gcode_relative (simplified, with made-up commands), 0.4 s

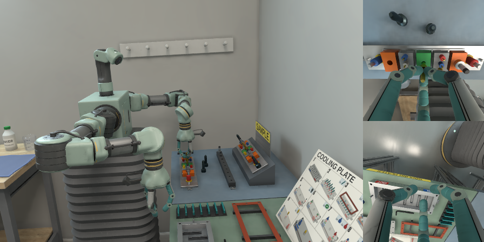R 259 -463 985, 0 0 -100, 31 95 0, 30, tips 0 -22 147, 20 12 147, -20 12 147. L 378 120 941, 1 1 -100, 50 -87 -1, 4, tips 0 9 146, 9 -4 146, -9 -5 146. Base. Camera 347 -1332 1502, 1 97 -25, 100 -2 -6

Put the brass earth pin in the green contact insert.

T1 G91 G1 X0.0 Y0.0 Z0.0 A0.0 B0.0 C0.0 S29.8
T2 G91 G1 X0.7 Y-0.1 Z-10.4 A0.0 B0.0 C0.0 S0.0
